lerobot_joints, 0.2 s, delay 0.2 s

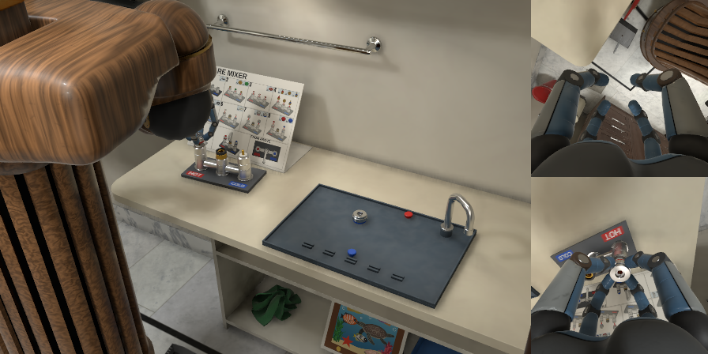R joints -54 67 73 50 -61 -87 -10, 760 170 137, 0 0 -100, 95 30 0, 32, tips 0 -24 179, 26 1 178, 0 27 178, -26 0 178. L joints 76 77 -96 142 77 -97 140, 436 300 275, 0 0 -100, -26 -96 0, 60, tips 0 40 179, 39 0 179, 0 -40 179, -40 0 179. Torso joints 409. Base. Camera -692 -786 1067, 75 37 -54, 40 -91 -6
{"right_j1.pos": -54.5, "right_j2.pos": 66.8, "right_j3.pos": 72.6, "right_j4.pos": 49.8, "right_j5.pos": -61.1, "right_j6.pos": -87.4, "right_j7.pos": -9.8, "right_grip.pos": 16, "right_thumb_x.pos": 0.0, "right_thumb_y.pos": -24.2, "right_thumb_z.pos": 178.5, "right_index_x.pos": 25.8, "right_index_y.pos": 0.5, "right_index_z.pos": 178.1, "right_middle_x.pos": -0.1, "right_middle_y.pos": 27.3, "right_middle_z.pos": 178.3, "right_ring_x.pos": -25.8, "right_ring_y.pos": 0.3, "right_ring_z.pos": 178.2, "left_j1.pos": 76.1, "left_j2.pos": 76.8, "left_j3.pos": -95.8, "left_j4.pos": 141.9, "left_j5.pos": 76.8, "left_j6.pos": -96.9, "left_j7.pos": 140.3, "left_grip.pos": 31, "left_thumb_x.pos": 0.0, "left_thumb_y.pos": 39.8, "left_thumb_z.pos": 178.8, "left_index_x.pos": 39.4, "left_index_y.pos": 0.0, "left_index_z.pos": 178.7, "left_middle_x.pos": 0.0, "left_middle_y.pos": -39.8, "left_middle_z.pos": 178.8, "left_ring_x.pos": -39.6, "left_ring_y.pos": 0.0, "left_ring_z.pos": 178.6, "t1.pos": 409.1, "forward.pos": 0.0, "left.pos": 0.0, "turn_left.pos": 0.0}

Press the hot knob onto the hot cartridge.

{"right_j1.pos": -54.2, "right_j2.pos": 66.1, "right_j3.pos": 72.6, "right_j4.pos": 49.0, "right_j5.pos": -60.6, "right_j6.pos": -86.5, "right_j7.pos": -9.4, "right_grip.pos": 9, "right_thumb_x.pos": 0.0, "right_thumb_y.pos": 0.8, "right_thumb_z.pos": 164.0, "right_index_x.pos": -8.0, "right_index_y.pos": 1.0, "right_index_z.pos": 157.1, "right_middle_x.pos": -0.9, "right_middle_y.pos": -7.7, "right_middle_z.pos": 156.3, "right_ring_x.pos": 7.4, "right_ring_y.pos": -1.2, "right_ring_z.pos": 157.2, "left_j1.pos": 76.1, "left_j2.pos": 76.8, "left_j3.pos": -95.8, "left_j4.pos": 141.9, "left_j5.pos": 76.8, "left_j6.pos": -96.9, "left_j7.pos": 140.3, "left_grip.pos": 31, "left_thumb_x.pos": 0.0, "left_thumb_y.pos": 39.8, "left_thumb_z.pos": 178.8, "left_index_x.pos": 39.7, "left_index_y.pos": 0.0, "left_index_z.pos": 178.8, "left_middle_x.pos": 0.0, "left_middle_y.pos": -39.9, "left_middle_z.pos": 178.5, "left_ring_x.pos": -39.9, "left_ring_y.pos": 0.0, "left_ring_z.pos": 178.8, "t1.pos": 409.1, "forward.pos": 0.0, "left.pos": 0.0, "turn_left.pos": 0.0}
